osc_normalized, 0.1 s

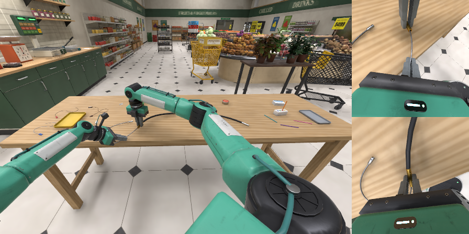R 750 -357 47, 0 -1 -100, -86 -51 0, 11. L 725 -241 24, -2 -77 -64, -100 2 0, 3. Camera 122 -63 527, 61 -57 -54, -68 -73 0

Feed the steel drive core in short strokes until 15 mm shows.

[0.000, 0.000, 0.000, 0.000, 0.000, 0.000, 0.99, -0.002, -0.089, 0.023, 0.023, -0.001, 0.093, 0.99]
